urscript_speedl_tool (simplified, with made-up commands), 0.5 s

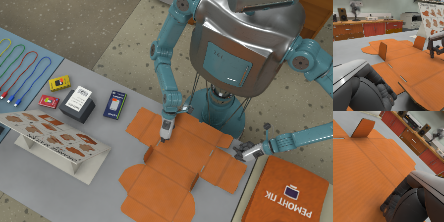R -6 1314 414, 3 100 -2, -37 -1 -93, 0, tips 21 44 80, 17 47 124, 6 43 74. L 295 1283 351, -49 76 44, 66 -1 75, 0, tips 21 -44 80, 18 -48 125, 6 -44 75. Base. Camera 2170, -1 92 38, 100 1 0

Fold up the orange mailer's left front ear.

right: speedl(in_tool([0.000, 0.000, 0.000, 0.00, 0.00, 0.00]), a=5)
right: rq_move(255)
right: set_thumb([0.000, 0.000, 0.000])
right: set_index([-0.001, -0.002, 0.000])
right: set_middle([0.000, 0.000, 0.000])
left: speedl(in_tool([0.067, -0.011, 0.042, 0.00, 0.00, 0.00]), a=5)
left: rq_move(255)
left: set_thumb([0.000, 0.000, 0.000])
left: set_index([0.000, 0.000, 0.000])
left: set_middle([0.000, 0.000, 0.000])
set_base([0.000, 0.000, 0.000])
